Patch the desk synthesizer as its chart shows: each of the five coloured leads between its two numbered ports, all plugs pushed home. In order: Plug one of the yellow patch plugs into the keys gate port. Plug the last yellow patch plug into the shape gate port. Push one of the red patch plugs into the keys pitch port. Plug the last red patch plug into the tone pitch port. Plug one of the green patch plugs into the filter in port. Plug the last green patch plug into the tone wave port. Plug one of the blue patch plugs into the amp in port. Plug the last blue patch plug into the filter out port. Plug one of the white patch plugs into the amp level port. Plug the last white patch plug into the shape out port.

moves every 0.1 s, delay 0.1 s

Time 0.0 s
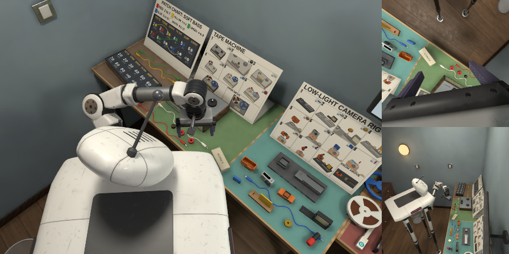C555 R502719395501600500400501494110e417690405

hold
B502502500
B508506500
B516513500
B525520500
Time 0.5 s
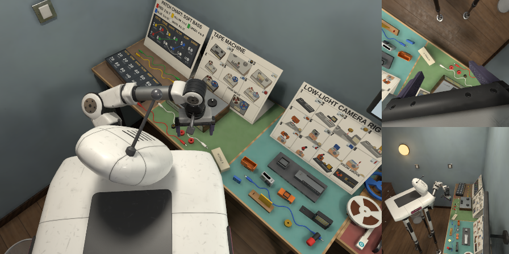C555 R500719398501600500400501494110e414690408

B533527500
B539532500
B544536500
B548539500
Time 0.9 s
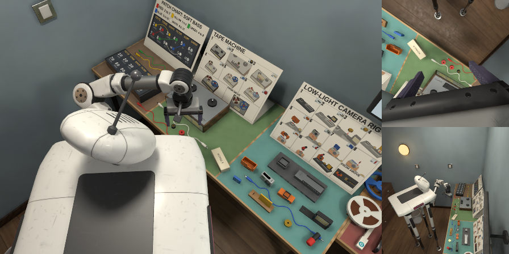C555 R486719412501600500400501494110e401690422

B552542500
B554544500
B554544500
B552542500
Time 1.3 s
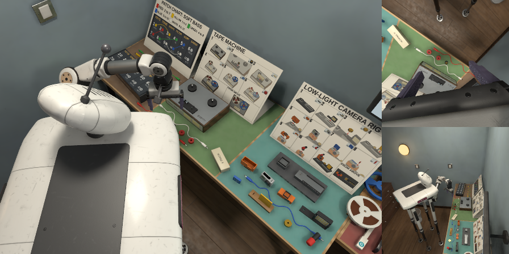C555 R468719433501600500400501494110e382690443

B549540500
B545537500
B540533500
B534528500
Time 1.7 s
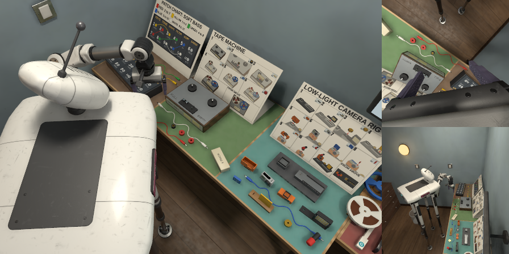C555 R451719451501600500400501494110e366690461

B528522500
B520516500
B511509500
hold
